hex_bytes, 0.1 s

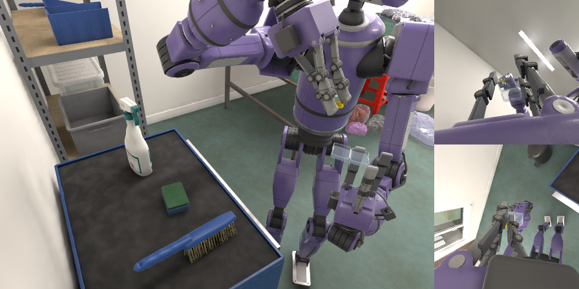R 211 256 470, 45 80 -40, -57 60 56, 7. L 335 419 469, -2 -100 1, 42 0 91, 46. Camera 680, 0 61 79, 100 0 0

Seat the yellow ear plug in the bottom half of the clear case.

75C7D690C666826851F00801800800800800800B57
